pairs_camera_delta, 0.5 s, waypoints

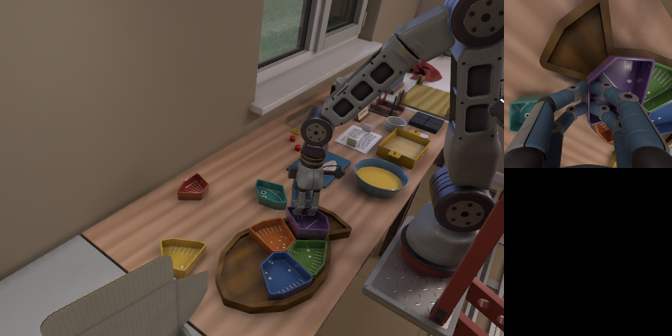R 136 112 1037, -9 84 54, 7 54 -84, 0, tips 18 -6 145, 18 7 145, -18 6 146, -18 -7 145. Base. Camera 752, 8 -81 -58

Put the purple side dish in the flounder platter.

position x=-4 y=+23 z=+12 rotation rx=-0.1 ry=+0.0 rz=+0.0 grip=+1 thumb thumb_x=+0 thumb_y=+29 thumb_z=-20 index index_x=+0 index_y=-41 index_z=-32 middle middle_x=+0 middle_y=-42 middle_z=-35 ring ring_x=+0 ring_y=+42 ring_z=-33 | base forward=+0 left=+0 turn_left=+0.0
